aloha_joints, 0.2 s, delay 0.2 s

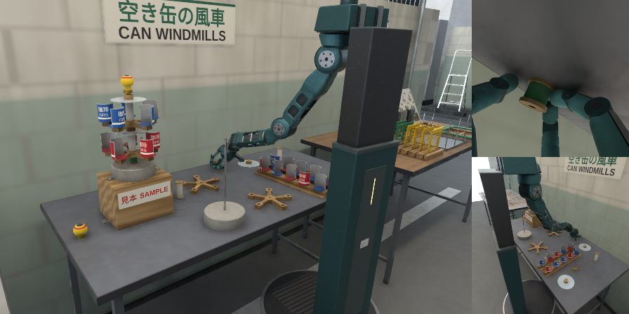R joints -22 26 48 -55 -40 -53, 641 184 18, 56 38 -73, -55 83 1, 28, tips 0 -49 152, 7 4 152, -8 4 153. Torso joints 691. Base. Camera -852 1035 643, 79 -52 -32, -54 -84 2
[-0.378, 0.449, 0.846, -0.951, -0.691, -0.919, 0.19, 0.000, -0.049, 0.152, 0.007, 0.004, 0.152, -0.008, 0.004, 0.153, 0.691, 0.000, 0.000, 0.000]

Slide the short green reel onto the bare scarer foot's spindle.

[-0.378, 0.449, 0.845, -0.952, -0.691, -0.918, 0.06, 0.000, -0.043, 0.155, 0.004, 0.002, 0.150, -0.005, 0.002, 0.151, 0.691, 0.000, 0.000, 0.000]
